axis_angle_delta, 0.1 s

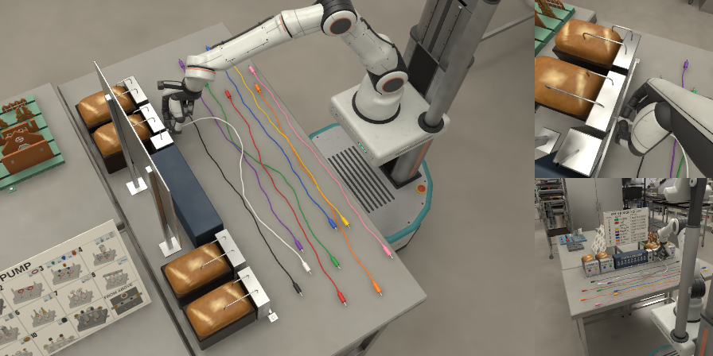R 745 -211 48, 38 39 -84, -3 -90 -43, 0, tips 25 53 154, 26 80 156, 9 65 88, -14 62 79, -31 60 72. Base. Camera 1070 840 1583, -29 -42 -86, -86 51 4

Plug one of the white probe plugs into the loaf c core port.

position: 0.6 0.0 0.0; rotation: -0.32 -0.94 -0.12 0.1; thumb: 0.2 0.9 -0.4; index: 0.1 -0.8 -0.4; middle: 0.0 0.0 0.1; ring: 0.0 0.0 0.0; little: 0.0 0.0 0.0
base: 0.0 0.0 0.0
